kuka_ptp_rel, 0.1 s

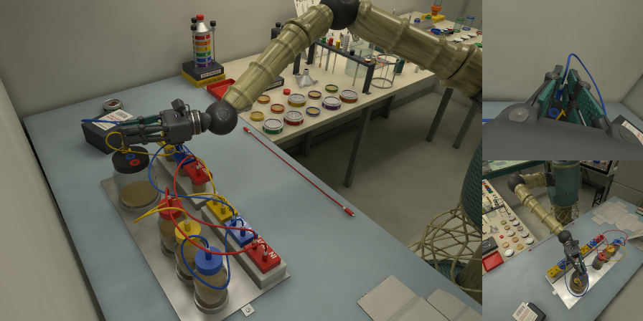R joints 115 26 46 80 -7 37 134, 1108 -133 236, 99 17 -1, 17 -99 1, 11. Torso joints 523. Camera 929 621 737, -10 -77 -63, -99 12 1

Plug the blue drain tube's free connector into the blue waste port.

PTP_REL {A1 -0.74, A2 0.23, A3 0.39, A4 0.06, A5 -1.21, A6 0.73, A7 0.45}
GRIP(0.4)
